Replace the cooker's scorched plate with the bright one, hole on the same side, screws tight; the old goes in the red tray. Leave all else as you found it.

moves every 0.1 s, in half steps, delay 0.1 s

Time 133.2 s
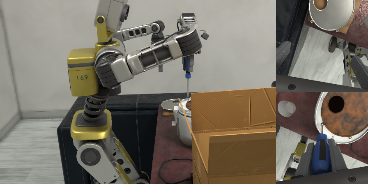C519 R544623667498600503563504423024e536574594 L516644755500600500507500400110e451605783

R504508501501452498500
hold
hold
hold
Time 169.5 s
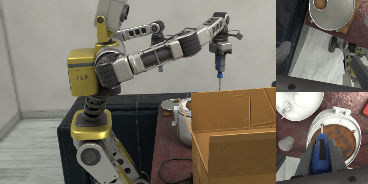C519 R578624664500600503541503409024e538578604 L515644755500600500507500400110e451605783

hold
hold
hold
R500504500499508502500
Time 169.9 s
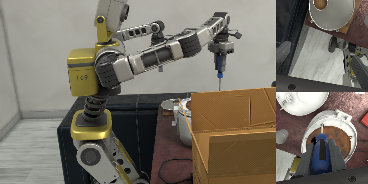C519 R578624664499600503553503415024e538579605 L515644755500600500507500400110e451605783

R500500500499524502500
R500498500499550502500e497488503
R501498498499576502500
R500498500499596502500
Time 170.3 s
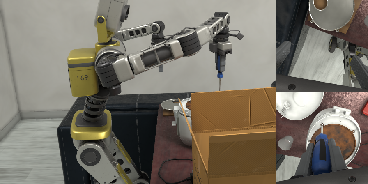C519 R578623664499600502528503404024e537578605 L516644755500600500507500400110e451605783

R500498500497608503500
R500500500497612503500
R500500500497612501500
R500500500497612501500
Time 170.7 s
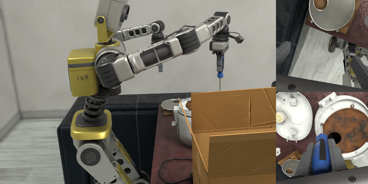C519 R578623664498600502442500419024e537576606 L516644755500600500507500400110e451605783

R502500501497614501500
R501500503497614501500
R499500502497614501500e494484506
R500500500497614501500
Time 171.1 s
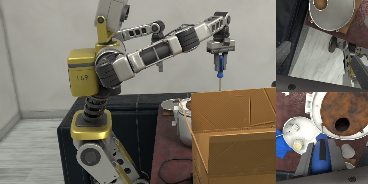C519 R578624665498600501402498479024e536575606 L516644755500600500507500400110e451605783

R500498500497614501500
R502498501497612501500
R502500501497612501500
R500502500496614501500
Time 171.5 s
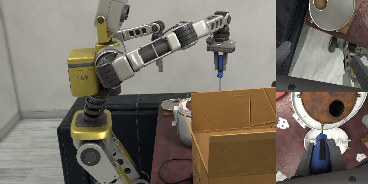C519 R578623665498600501426498567024e535572608 L516644755500600500507500400110e451605783

R499500502496614501500
R501498503496614501500
R501500503496614501500e492486512
R499500502496614501500
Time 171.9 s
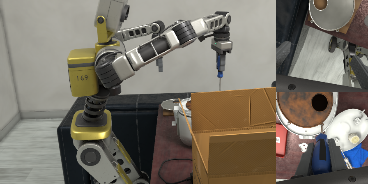C519 R579623665497600500501500600024e534569610 L516644755500600500507500400110e451605783

R500500500496612501500
R500500500496612499500
R500500500496614499500
R499498502496614499500
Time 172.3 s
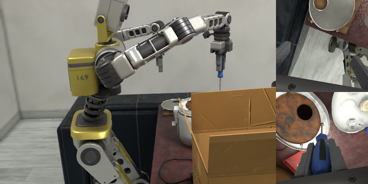C519 R579623665497600499575503566024e532567612 L516644755500600500507500400110e451605783

R500500500496612499500
R500502500498600499500
R500502500498582499500e493490508
R500502500497548501500
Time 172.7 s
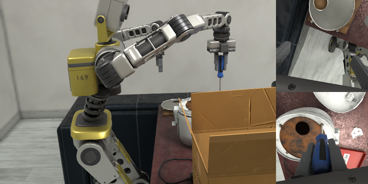C519 R579624665497600499600503498024e531565613 L516644755500600500507500400110e451605783

R500504500
R500508500500502500500
R500512500
hold
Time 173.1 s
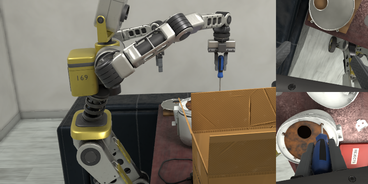C519 R578624665497600499599503490024e531565614 L515644755500600500507500400110e451605783

hold
R500512500500476500500
R500512500501458498500
R494512498502468492500
R487512496504484489500
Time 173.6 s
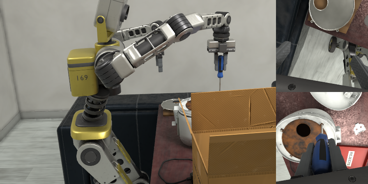C519 R578624665498600499600502508024e531564612 L515644755500600500507500400110e451605783

R489512496503478490500
R496512499501460498500
R507512504496442507500
R515512507494426513500
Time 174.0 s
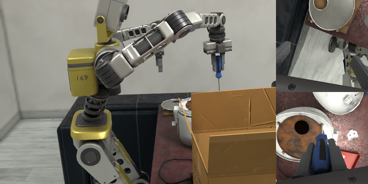C519 R577624665503600501596497528024e531563609 L515644755500600500507500400110e451605783

R509512505495410509500
R501512503499396502500
R496512501500388500500
R497512501500386500500e505508491
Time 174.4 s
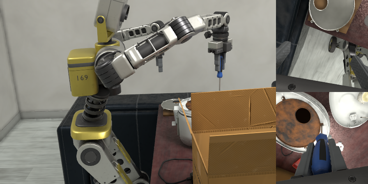C519 R578624666499600498566502575024e532567612 L515644755500600500507500400110e451605783

R498512499499388502500e503506490
R498512499499388502500
R498512499501388503500
R496512499499386502500
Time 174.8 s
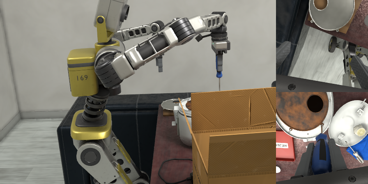C519 R577624666501600497491503600024e533568610 L515644755500600500507500400110e451605783

R496512499500386500500
R499512497499388502500
R499512496501388503500
R499512496499388502500
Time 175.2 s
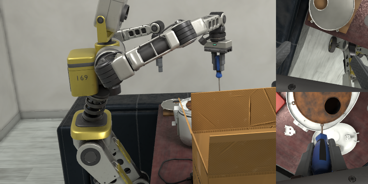C519 R577624665503600498422503562024e534570607 L515644755500600500507500400110e451605783

R499512497499386502500
R501512498499386502500
R501512496499388502500e505512491
R501512496499388502500
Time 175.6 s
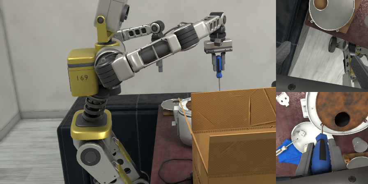C519 R577624665503600501403503476024e536573604 L515644755500600500507500400110e451605783

R503512499499388502500
R503512499499388502500
R503512499499386502500
R503512499499386502500
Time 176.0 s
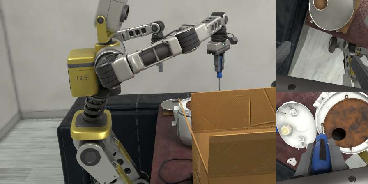C519 R577624664502600502441503419024e537575603 L515644755500600500507500400110e451605783

R503512499499388502500
R502512501500390500500
R502512501500400500500
R502512501497418501500
